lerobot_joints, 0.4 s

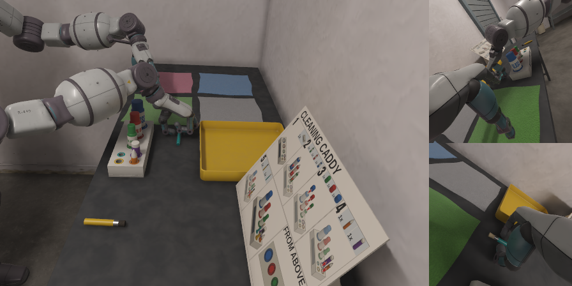R joints 60 4 -54 69 8 -70 52, 823 113 4, 1 1 -100, 100 -1 1, 10, tips 24 37 134, 26 80 135, 8 54 93. L joints 34 43 -12 92 86 -68 -54, 684 320 97, 14 -22 -97, -48 84 -26, 119, tips 21 14 152, 30 -130 154, 6 -130 154. Torso joints 528. Base. Camera 881 -876 611, 6 84 -54, 100 -3 6
{"right_j1.pos": 60.2, "right_j2.pos": 4.2, "right_j3.pos": -54.3, "right_j4.pos": 69.1, "right_j5.pos": 8.5, "right_j6.pos": -70.1, "right_j7.pos": 51.9, "right_grip.pos": 8, "right_thumb_x.pos": 24.1, "right_thumb_y.pos": 36.5, "right_thumb_z.pos": 133.6, "right_index_x.pos": 26.2, "right_index_y.pos": 79.7, "right_index_z.pos": 135.3, "right_middle_x.pos": 8.5, "right_middle_y.pos": 54.3, "right_middle_z.pos": 93.0, "left_j1.pos": 34.3, "left_j2.pos": 43.1, "left_j3.pos": -12.2, "left_j4.pos": 92.3, "left_j5.pos": 85.9, "left_j6.pos": -67.6, "left_j7.pos": -53.8, "left_grip.pos": 100, "left_thumb_x.pos": 21.5, "left_thumb_y.pos": 13.5, "left_thumb_z.pos": 151.9, "left_index_x.pos": 29.9, "left_index_y.pos": -129.6, "left_index_z.pos": 153.6, "left_middle_x.pos": 5.8, "left_middle_y.pos": -130.2, "left_middle_z.pos": 154.5, "t1.pos": 528.3, "forward.pos": 0.0, "left.pos": 0.0, "turn_left.pos": 0.0}

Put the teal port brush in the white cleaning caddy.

{"right_j1.pos": 60.0, "right_j2.pos": 4.0, "right_j3.pos": -54.3, "right_j4.pos": 68.4, "right_j5.pos": 8.2, "right_j6.pos": -69.4, "right_j7.pos": 52.0, "right_grip.pos": 8, "right_thumb_x.pos": 23.9, "right_thumb_y.pos": 36.8, "right_thumb_z.pos": 133.2, "right_index_x.pos": 26.2, "right_index_y.pos": 80.3, "right_index_z.pos": 135.6, "right_middle_x.pos": 8.5, "right_middle_y.pos": 54.4, "right_middle_z.pos": 93.7, "left_j1.pos": 34.3, "left_j2.pos": 43.1, "left_j3.pos": -12.2, "left_j4.pos": 92.3, "left_j5.pos": 85.9, "left_j6.pos": -67.6, "left_j7.pos": -53.8, "left_grip.pos": 100, "left_thumb_x.pos": 21.5, "left_thumb_y.pos": 13.5, "left_thumb_z.pos": 151.9, "left_index_x.pos": 29.9, "left_index_y.pos": -129.6, "left_index_z.pos": 153.6, "left_middle_x.pos": 5.8, "left_middle_y.pos": -130.2, "left_middle_z.pos": 154.5, "t1.pos": 528.3, "forward.pos": 0.1, "left.pos": 0.1, "turn_left.pos": 0.0}
